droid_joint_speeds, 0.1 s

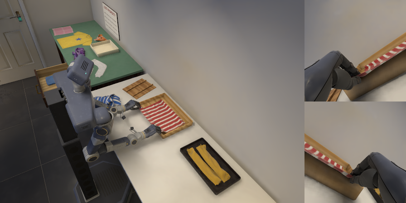R joints 33 -21 -31 98 -22 7 10, 502 -148 863, 77 0 -64, 64 0 77, 0, tips 14 42 126, 22 50 126, 3 51 127, -13 47 122, -28 49 109. L joints 88 36 -137 99 -77 -49 111, 497 161 862, 77 0 -64, -64 0 -77, 0, tips 14 -37 125, 20 -51 126, 4 -50 126, -13 -47 122, -28 -49 109. Torso joints 595. Base. Camera -112 -1096 2159, 38 65 -66, 86 -51 0

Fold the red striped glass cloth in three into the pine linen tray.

[-0.04, 0.06, -0.08, 0.24, 0.76, -0.41, -0.70, 1.00, 0.000, 0.000, 0.000, 0.000, 0.000, 0.000, 0.000, 0.000, 0.000, 0.000, 0.000, 0.000, 0.000, 0.000, 0.000, 0.00, 0.01, 0.18, 0.22, 0.42, 0.14, -0.40, 1.00, 0.000, 0.000, 0.000, 0.000, 0.000, 0.000, 0.000, 0.000, 0.000, 0.000, 0.000, 0.000, 0.000, 0.000, 0.000, 0.001, 0.000, 0.000, 0.00]
